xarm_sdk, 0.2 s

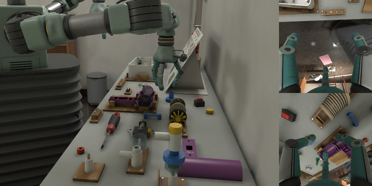R 519 -207 98, 0 -2 -100, -98 22 0, 61, tips 0 -38 147, 33 19 146, -34 19 147. L 382 243 244, 0 0 -100, 0 -100 0, 142, tips 0 82 147, 71 -41 147, -71 -41 147. Base. Camera 47 -1136 396, 35 88 -31, 93 -37 1
right.set_servo_cartesian([518.9, -207.2, 97.7, -180.0, -0.9, -102.8])
right.set_gripper_position(365)
right.move_thumb(0.0, -38.4, 146.6)
right.move_index(33.1, 19.2, 146.4)
right.move_middle(-33.6, 19.4, 146.9)
left.set_servo_cartesian([381.7, 243.4, 244.0, 179.9, 0.1, 0.0])
left.set_gripper_position(850)
left.move_thumb(0.0, 82.0, 146.6)
left.move_index(71.1, -41.0, 146.5)
left.move_middle(-71.1, -41.0, 146.5)
base.move(0.0, 0.0, 0.0)

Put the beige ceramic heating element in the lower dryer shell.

right.set_servo_cartesian([525.2, -240.2, 96.4, -180.5, -0.7, -72.3])
right.set_gripper_position(363)
right.move_thumb(0.0, -38.2, 146.6)
right.move_index(33.6, 18.8, 146.2)
right.move_middle(-33.7, 19.6, 146.8)
left.set_servo_cartesian([381.7, 243.3, 244.0, 180.0, 0.1, 0.0])
base.move(0.0, -0.1, 0.0)
